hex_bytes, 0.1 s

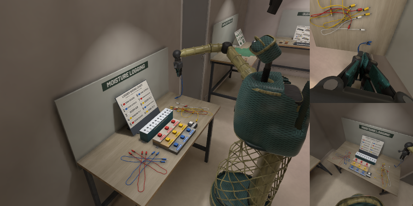R 219 833 1938, 13 98 15, -72 -1 70, 2. Base. Camera 1166, -2 52 86, 100 5 0

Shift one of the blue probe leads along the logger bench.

81972E8CF7FC8727F6FCB800800800
